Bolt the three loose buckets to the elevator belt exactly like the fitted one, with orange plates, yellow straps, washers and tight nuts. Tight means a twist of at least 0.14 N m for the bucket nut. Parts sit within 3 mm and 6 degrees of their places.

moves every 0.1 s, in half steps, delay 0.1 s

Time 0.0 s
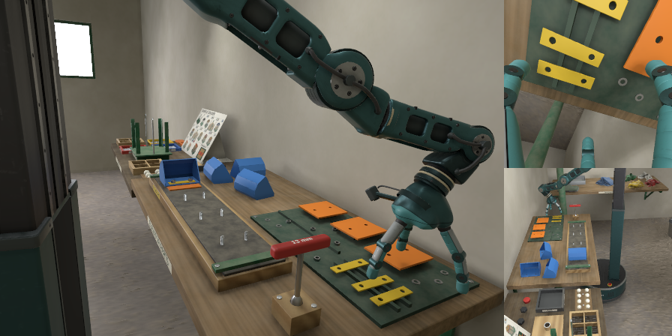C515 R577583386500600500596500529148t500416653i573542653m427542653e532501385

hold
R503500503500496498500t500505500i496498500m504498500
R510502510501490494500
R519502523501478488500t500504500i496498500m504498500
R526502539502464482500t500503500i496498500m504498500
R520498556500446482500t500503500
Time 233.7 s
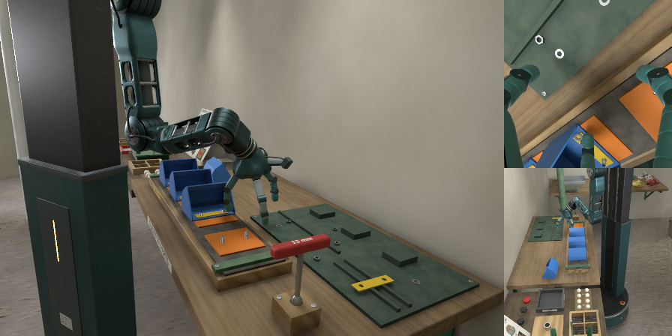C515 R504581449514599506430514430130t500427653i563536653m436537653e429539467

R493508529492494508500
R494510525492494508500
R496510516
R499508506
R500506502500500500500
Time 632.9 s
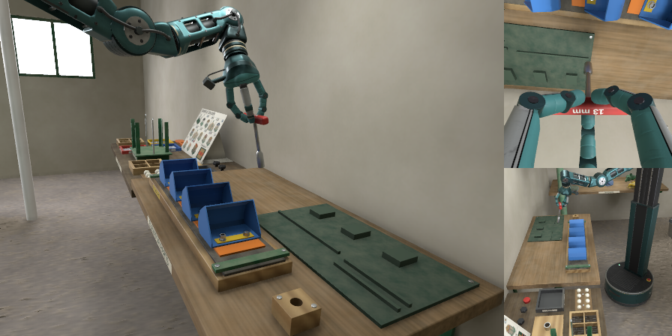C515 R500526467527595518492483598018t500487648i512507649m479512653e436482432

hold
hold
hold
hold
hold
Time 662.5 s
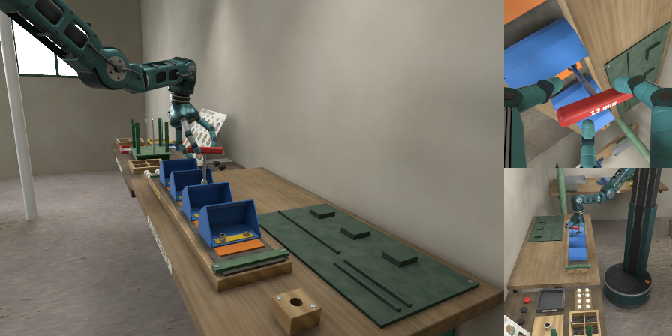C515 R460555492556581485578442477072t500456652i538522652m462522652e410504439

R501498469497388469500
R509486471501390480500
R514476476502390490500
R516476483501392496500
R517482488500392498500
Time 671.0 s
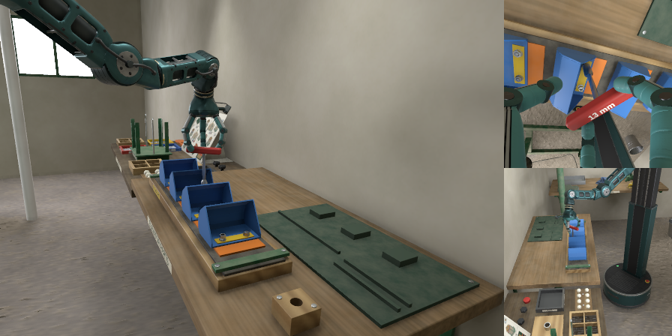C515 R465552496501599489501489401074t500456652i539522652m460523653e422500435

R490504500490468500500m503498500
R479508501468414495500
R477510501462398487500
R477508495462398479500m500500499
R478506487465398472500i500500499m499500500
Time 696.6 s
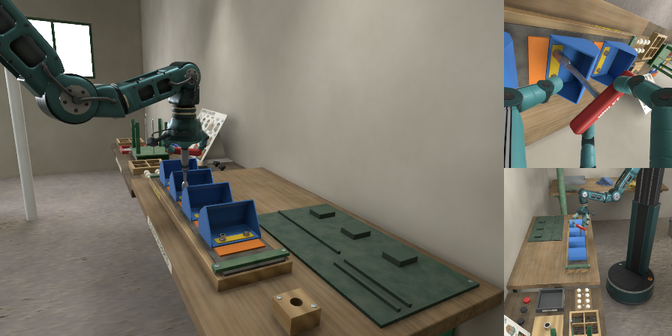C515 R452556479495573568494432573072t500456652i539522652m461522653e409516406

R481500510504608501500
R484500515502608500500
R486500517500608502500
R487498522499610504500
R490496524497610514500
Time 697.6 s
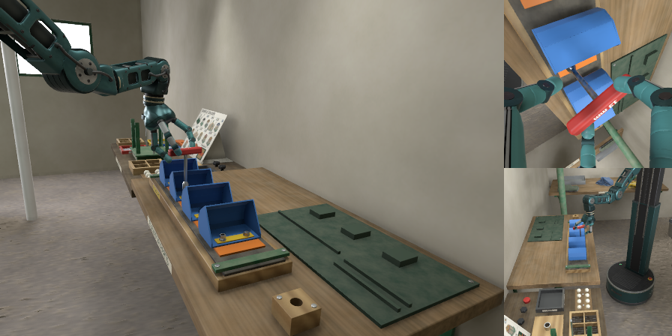C515 R447555487548585479577448464072t500456652i539522652m461522653e404498433

R506496501511534513500
R491506488486448482500
R480514481477402464500
R484512480481390459500
R491508475490388461500
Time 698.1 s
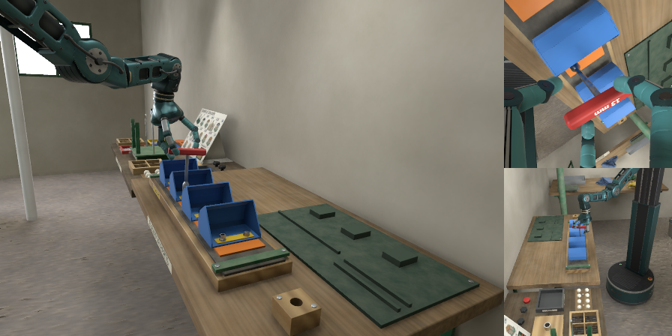C515 R447555486545587479578450461072t500456652i539522652m461522653e405498432

R501500469497388467500
R511488470503390478500
R516478473502390490500
R517476481501392496500
R517482488500392498500
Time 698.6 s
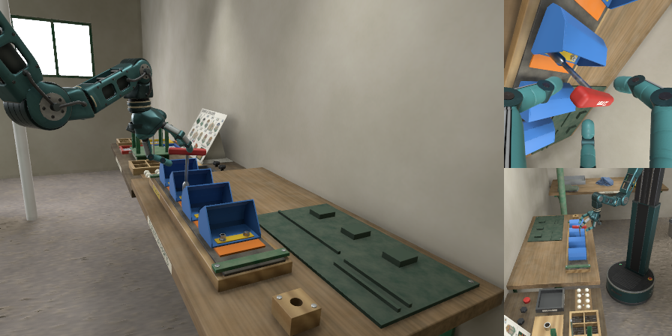C515 R448552481558572539560430540072t500456652i539522652m461522653e396519410

R520488492498390500500
R524492495498390500500
R525496498494392499500
R526496504484388496500
R524492510474386490500
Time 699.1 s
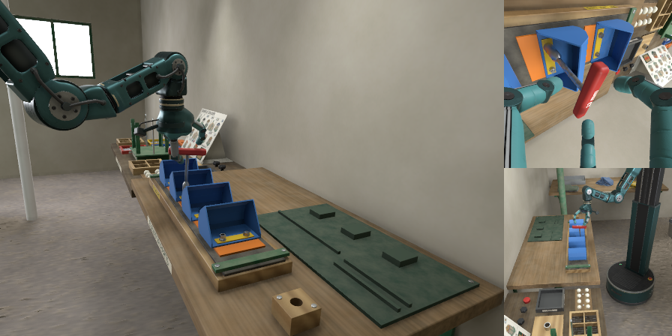C515 R452549479498572569497431572072t500456652i539522652m461522653e409516407

R521490515468388480500
R514498518465390472500
R505520522470392462500
R502534517481418467500
R496530499500498498500
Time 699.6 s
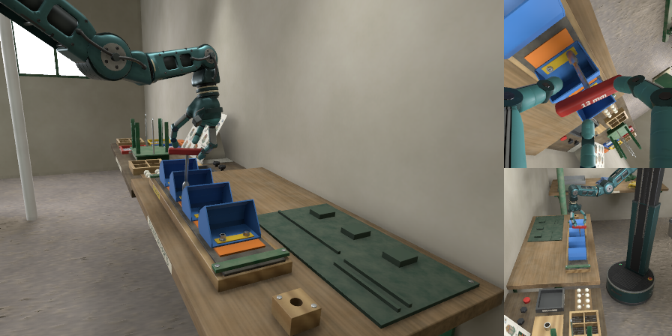C515 R457550482464591519419459542072t500456652i539522652m461522653e421493427

R492518482517574526500
R489514475527608535500
R482512480532612530500
R474510486532612520500
R469506493526612510500
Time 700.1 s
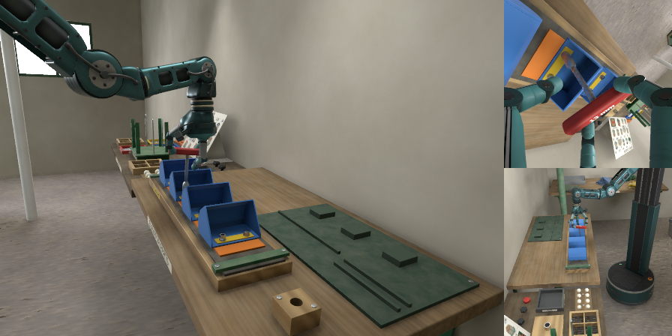C515 R454556479474579556466438571072t500456652i539522652m461522653e414511411

R467504499518612504500
R472502504508610500500
R479502510502608500500
R483502512502608500500
R486500517500608502500
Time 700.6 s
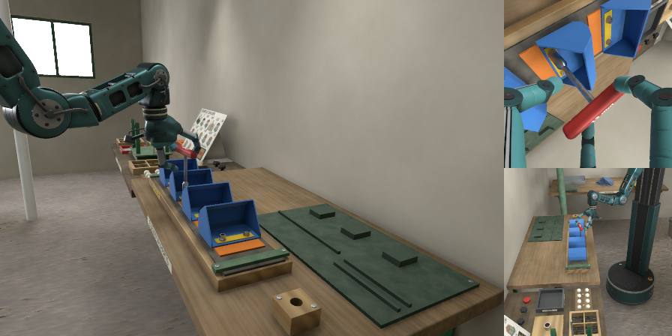C515 R449556480534571562534430563072t500456652i539522652m461522653e399521404

R487500520499608504500
R488496524498610510500
R494494525497614522500
R502492525501614533500
R509490523508612539500
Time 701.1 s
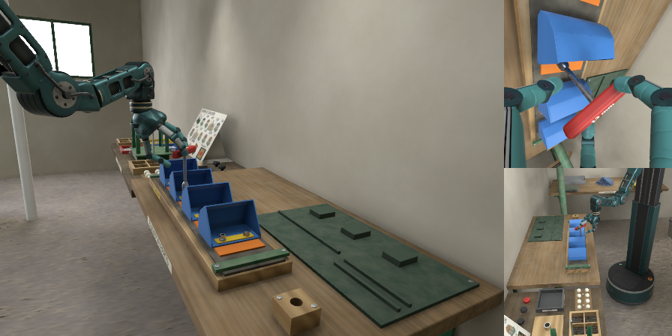C515 R446555485562578497578438494072t500456652i539522652m461522653e400505428

R512490517517610541500
R515488514528608541500
R513492507524580530500
R505496503513536513500
hold
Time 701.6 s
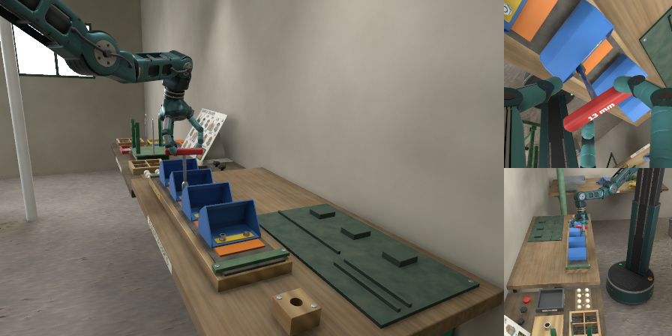C515 R448553489519595474558468425072t500456652i539522652m461522653e413491434

hold
R500502500500500500500
hold
hold
hold
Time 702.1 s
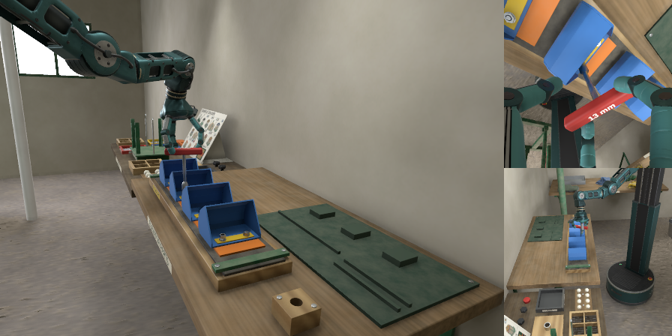C515 R448554489517595476555470422072t500456652i539522652m461522653e413492433

R492504492485454484500
R483510486475410468500
R480512481474392459500
R487510476483390459500
R494504474492388463500
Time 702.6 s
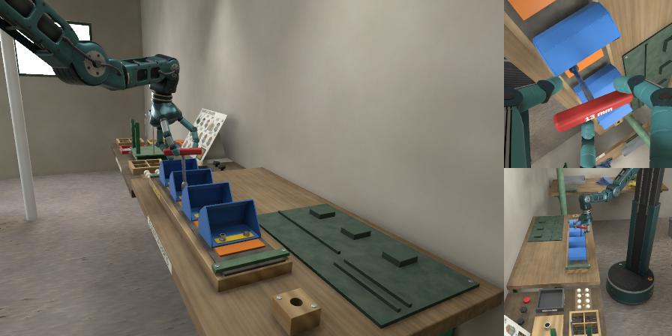C515 R447555486548586481578449465072t500456652i539522652m461522653e404499432

R502498472499388469500
R510486474503390480500
R516476477504392491500
R518476484503390497500
R519480488500392498500
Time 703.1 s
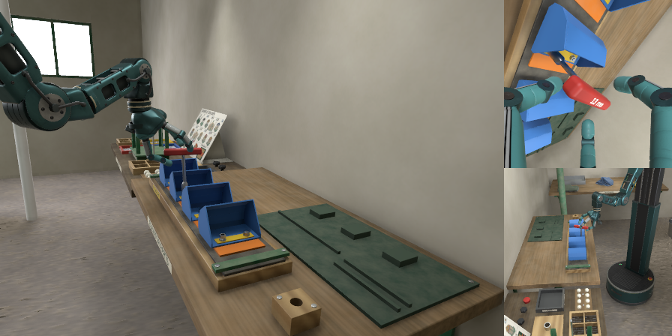C515 R448552481556571542558430542072t500456652i539522652m461522653e396519409

R522486493498390500500
R523494497496390499500
R525498499490390500500
R526496504481388496500
R524492510474388488500
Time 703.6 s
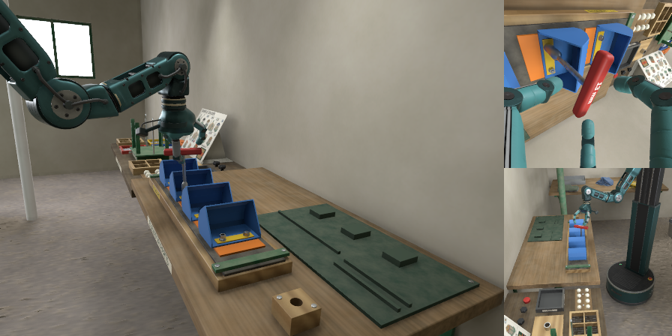C515 R452550479494573568494432573072t500456652i539522652m461522653e410515408

R519490517468388478500
R512500519466390470500
R507522522472392461500
R501534513486432472500
R495528495503516505500
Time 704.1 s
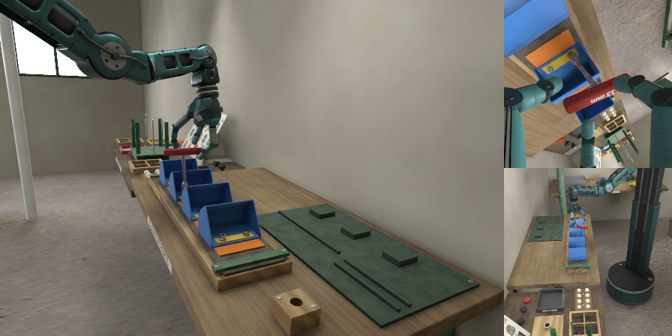C515 R457552482466593514413463534072t500456652i539522652m461522653e420492429

R490520479518584529500
R487514476529610535500
R482510481533612528500
R474508488531610517500
R469506493525612508500
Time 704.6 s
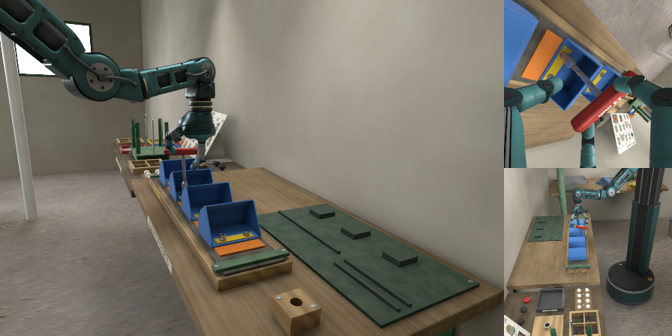C515 R454555480472580553461440570072t500456652i539522652m461522653e417506415

R469504501516610502500
R474502506508608500500
R481500512504608501500
R484500515502610502500
R486500517500610502500
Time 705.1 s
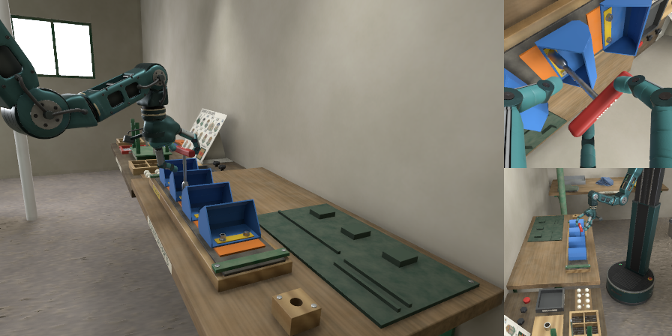C515 R448556480536571561536429561072t500456652i539522652m461522653e398521404

R487500520497610503500
R490496524497610514500
R496494526497612524500
R502490525503614533500
R509490523510612539500
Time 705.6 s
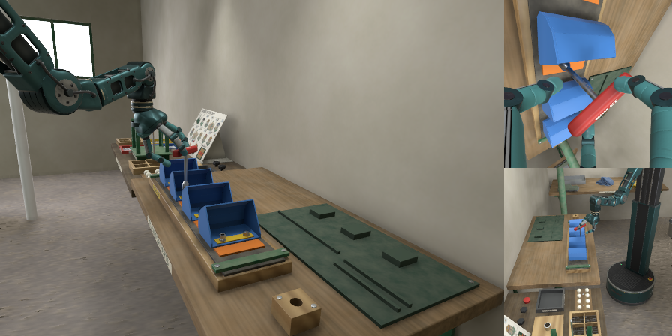C515 R446555485561579494578439491072t500456652i539522652m461522653e401504429

R515490516521608542500
R516488512528602539500
R504496501511536515500
R490506490487450485500
R482514481477400464500
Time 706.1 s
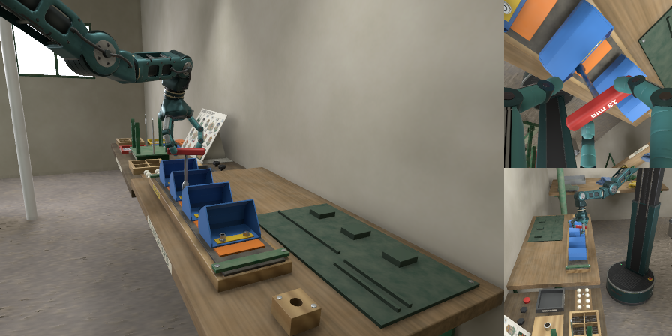C515 R448553488525593474563464431072t500456652i539522652m461522653e412492434

R485512478481390457500
R492508473490388461500
R501500469497386467500
R509488469503388478500
R514478474503392488500
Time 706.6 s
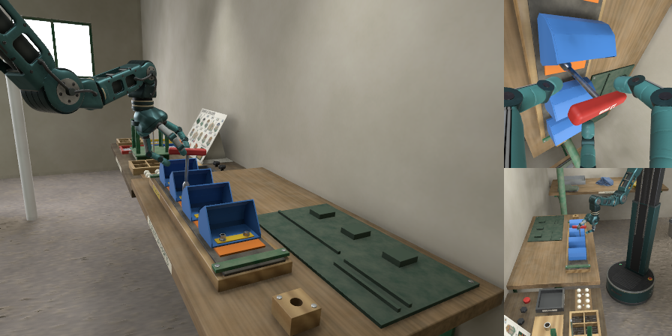C515 R446555483565575513573433513072t500456652i539522652m461522653e396514419

R518476484501392496500
R519480488500392498500
R520486492500392500500
R524492495498392500500
R525496498492390498500
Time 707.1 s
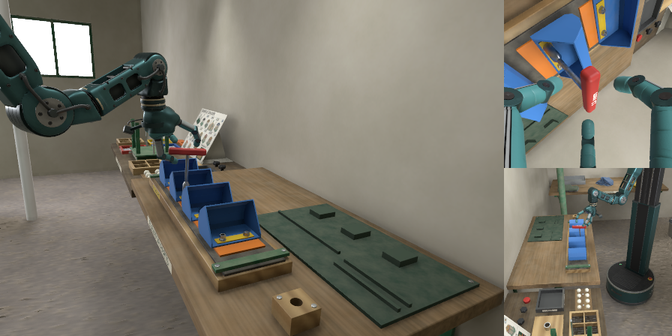C515 R450550480525571566526430566072t500456652i539522652m461522653e402520405

R526496504482388496500
R524494510473388492500
R519490515468388480500
R514496518468390470500
R508518520472390463500
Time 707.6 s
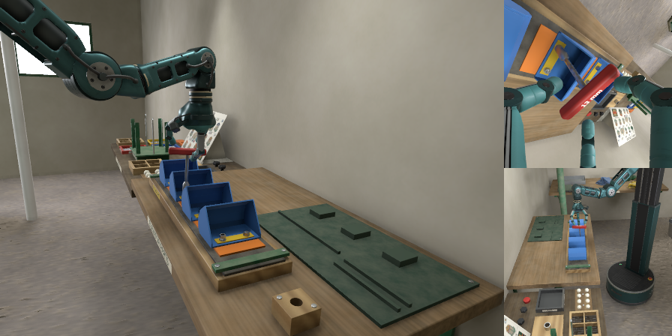C515 R455549480466583544448444564072t500456652i539522652m461522653e420501419

R502534517481418467500
R496530499498500498500
R489520483517574526500
R489516475529606535500
R485512478532612530500
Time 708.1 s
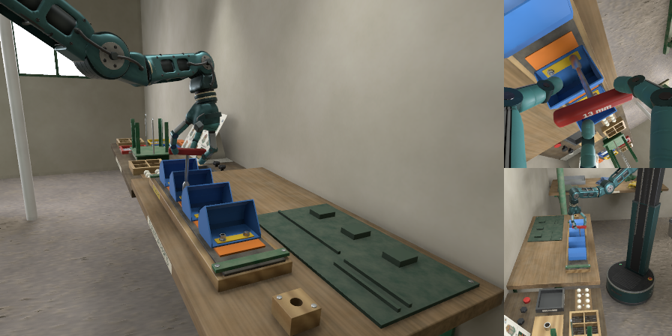C515 R456554482463589526426455550072t500456652i539522652m461522653e421495425

R475508484532612520500
R469506493526612510500
R469504501516610504500
R472502506508610502500
R479502510504610501500
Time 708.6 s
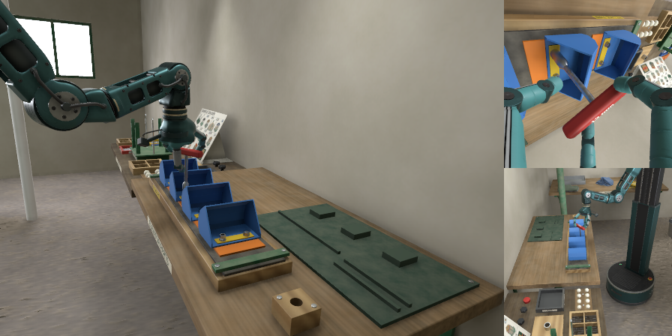C515 R451556479506572569505431572072t500456652i539522652m461522653e405518405

R483502512502610500500
R486500517500608502500
R487498520499608504500
R490498524498610510500
R494496525496612519500
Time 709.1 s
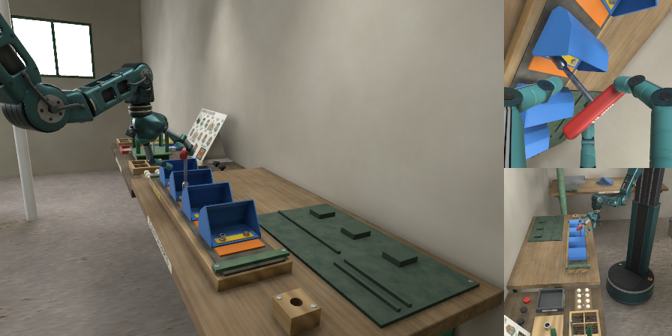C515 R447556482562572532564430532072t500456652i539522652m461522653e395518412

R501492525501614533500
R507490522509612541500
R514488518519610543500
R517488514528608539500
R512490509524580528500
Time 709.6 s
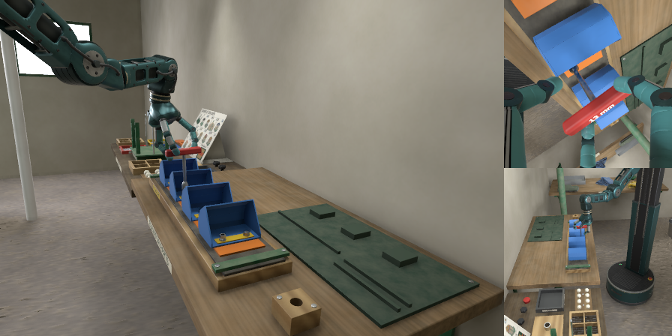C515 R447554488533591474570458442072t500456652i539522652m461522653e411493434

R505496503511536513500
hold
R498502500500500500500
hold
hold
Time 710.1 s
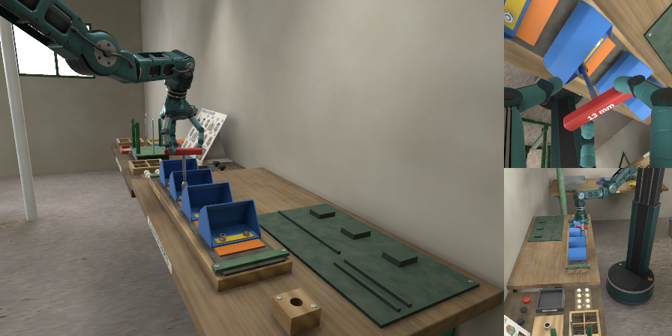C515 R448553489518595475555470422072t500456652i539522652m461522653e413492433

R500502498498492498500
R492506492487454485500
R483510486476414470500
R484510482476396462500
R486508478483392459500
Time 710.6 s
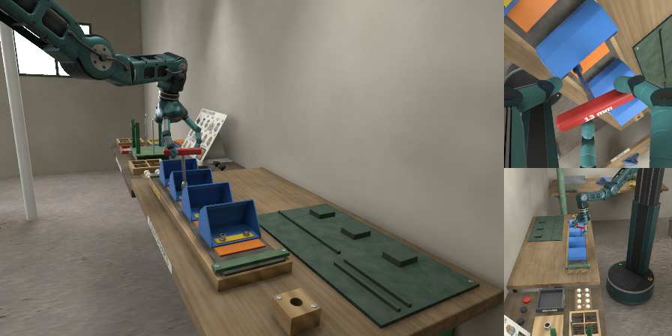C515 R447555487536590476573456448072t500456652i539522652m461522653e408495433

R494504474492388461500
R503498470499388469500
R511486472503390480500
R516476477502392490500
R518476484501390496500
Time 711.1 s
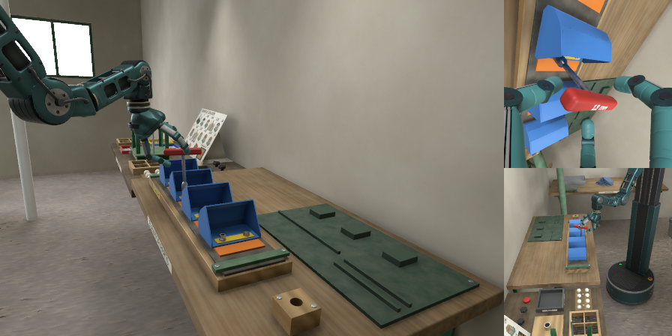C515 R447554482563572529566431529072t500456652i539522652m461522653e395518413

R519482488500392500500
R522488493498392500500
R525492498498390500500
R525496499492390500500
R526496504482388496500
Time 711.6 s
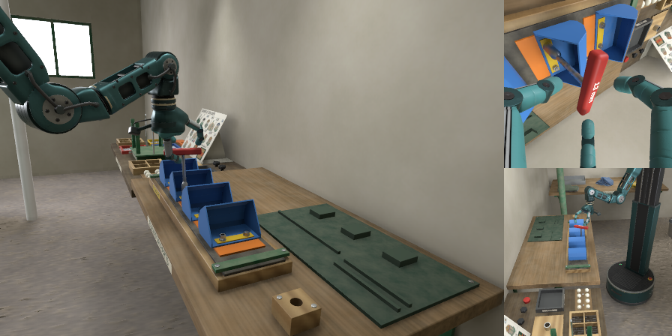C515 R452549479502572569502431572072t500456652i539522652m461522653e410515408

R524494510472388487500
R519490517466388478500
R512500519466388470500
R505524522472392461500
R501534513486432472500
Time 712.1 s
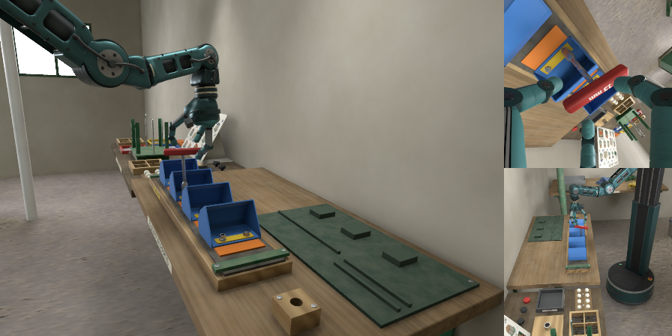C515 R456549481462588529429453553072t500456652i539522652m461522653e422495424

R495528495503518505500
R490518479520584529500
R487514476529608535500
R482512480533612528500
R474508488531612517500
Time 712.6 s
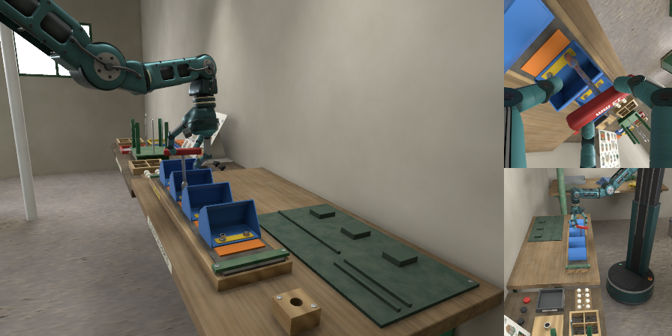C515 R455555480465584542445446563072t500456652i539522652m461522653e420501419

R468506495525612508500
R469502501516610504500
R474500506508608502500
R481500512502608500500
R484502515500608500500
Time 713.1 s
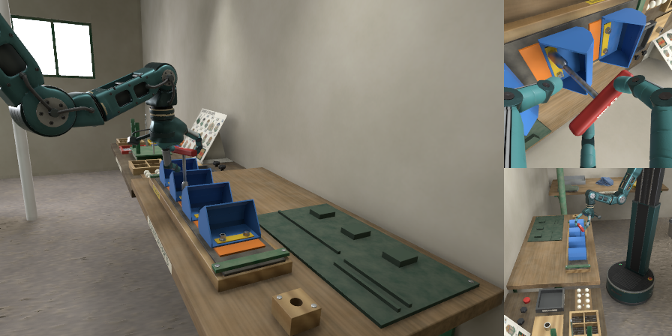C515 R449556480523571566523430567072t500456652i539522652m461522653e401520404

R486502517500610502500
R487500520499610504500
R490496524497610512500
R496494526497612524500
R502490525502612535500
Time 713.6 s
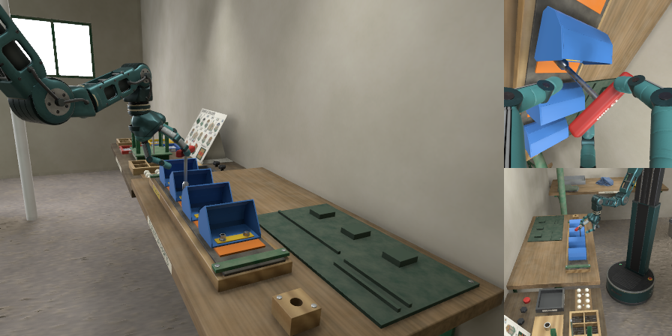C515 R446556483566574515572432515072t500456652i539522652m461522653e396514418

R509488523509612541500
R514488518519610541500
R516490512528602537500
R506498501511536513500
R491506488485450484500
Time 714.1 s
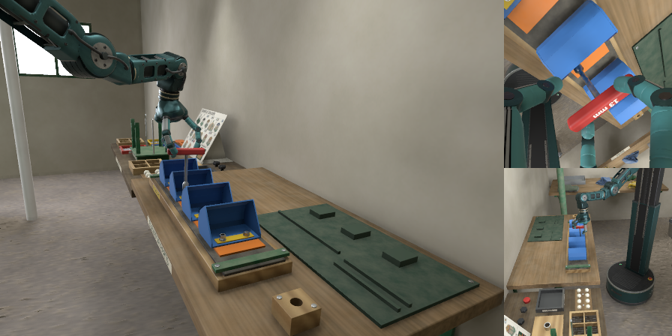C515 R448554489526593474564463432072t500456652i539522652m461522653e411492434

R482512481477402464500
R485512478483390459500
R492508473490388461500
R501500469497386467500
R509488469503388478500
